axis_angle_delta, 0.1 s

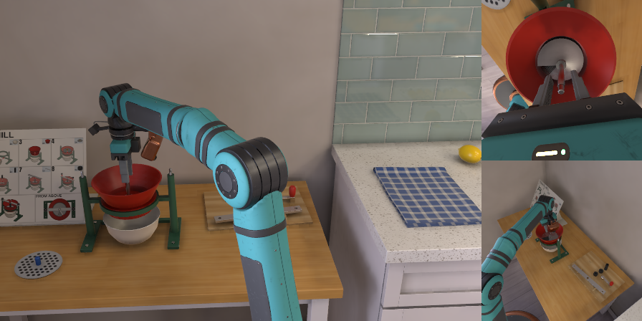R 689 303 209, 1 0 -100, 97 -24 1, 35. Camera -682 284 902, 88 -20 -44, -23 -97 0

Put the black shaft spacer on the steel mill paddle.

position: 0.0 0.0 0.3
